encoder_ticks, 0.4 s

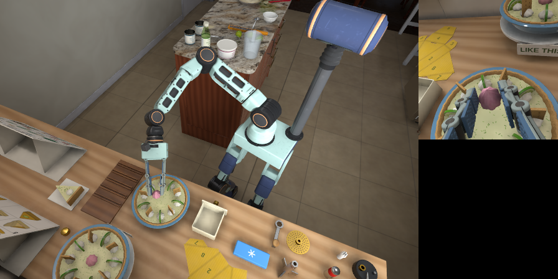R joints 91 65 79 104 -19 36 117, 570 -170 119, 62 52 -59, 64 -76 0, 34. Torso joints 302. Base. Camera 806 234 979, -51 -35 -78, -60 80 3
3088,2784,2951,3235,1833,2455,3379,34,302,0,0,2048

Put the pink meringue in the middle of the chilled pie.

3088,2820,2941,3254,1798,2448,3368,32,300,0,0,2048
